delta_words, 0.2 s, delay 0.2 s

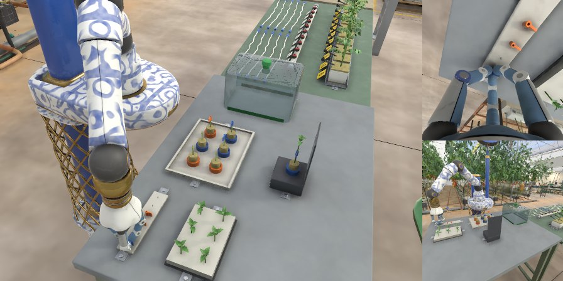R -178 694 454, 0 100 0, 94 0 -35, 4, tips 0 -9 147, 8 5 147, -9 5 147. Base. Camera 719, 2 65 76, 100 -3 0

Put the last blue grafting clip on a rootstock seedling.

R right 7 up 19 away 15 cw 5 close 4t500505498i493496496m507496496 B500500500
